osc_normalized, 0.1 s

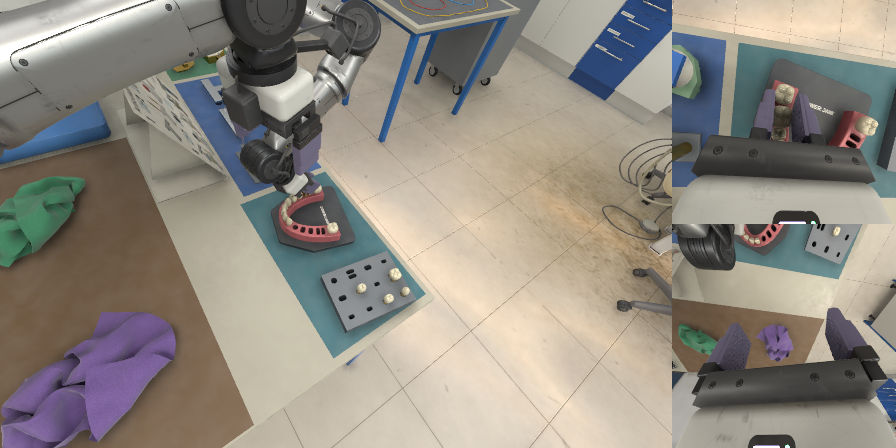R 519 39 400, 2 11 -99, 100 8 3, 94. L 415 239 84, 20 67 -72, 96 -29 -1, 24. Base. Camera 761 -172 676, -29 50 -82, 75 65 13

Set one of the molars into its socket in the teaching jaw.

[0.000, 0.000, 0.000, 0.000, 0.000, 0.000, -1.00, -0.001, 0.002, -0.018, 0.000, 0.000, 0.000, 0.99, 0.000, 0.000, 0.000]
